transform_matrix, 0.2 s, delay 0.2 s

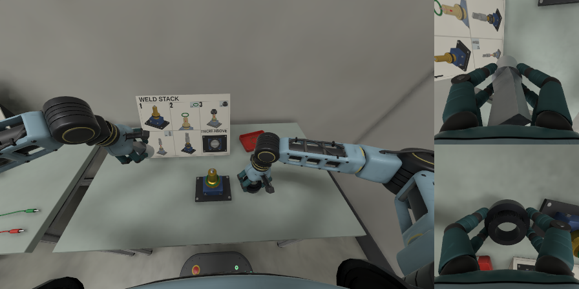R 388 -157 71, 1 0 -100, -21 98 0, 56, tips 19 -35 130, 19 38 131, -19 38 131, -19 -36 131. L 451 241 233, 44 -6 -90, -90 -5 -43, 29, tips 19 23 131, 19 -22 131, -19 -22 131, -19 23 131. Base. Camera 132 -3 607, 66 -3 -75, -5 -100 0
right matrix: -0.978 -0.206 0.006 0.388 -0.206 0.978 0.004 -0.157 -0.007 0.003 -1.000 0.071; gripper: 0.056; thumb: 0.019 -0.035 0.130; index: 0.019 0.038 0.131; middle: -0.019 0.038 0.131; ring: -0.019 -0.036 0.131
left matrix: 0.021 -0.900 0.435 0.451 -0.997 -0.054 -0.063 0.241 0.080 -0.432 -0.898 0.233; gripper: 0.029; thumb: 0.019 0.023 0.131; index: 0.019 -0.022 0.131; middle: -0.019 -0.022 0.131; ring: -0.019 0.023 0.131
base: 0.000 0.000 0.000

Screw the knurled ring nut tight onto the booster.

right matrix: -0.736 -0.677 -0.004 0.390 -0.677 0.736 -0.003 -0.120 0.005 0.001 -1.000 0.167; gripper: 0.042; thumb: 0.018 -0.007 0.122; index: 0.019 -0.007 0.115; middle: -0.019 -0.008 0.114; ring: -0.019 0.006 0.115
left matrix: 0.022 -0.900 0.436 0.451 -0.997 -0.054 -0.063 0.241 0.081 -0.433 -0.898 0.235; gripper: 0.014; thumb: 0.017 -0.003 0.120; index: 0.020 0.018 0.107; middle: -0.018 0.016 0.109; ring: -0.018 -0.018 0.106
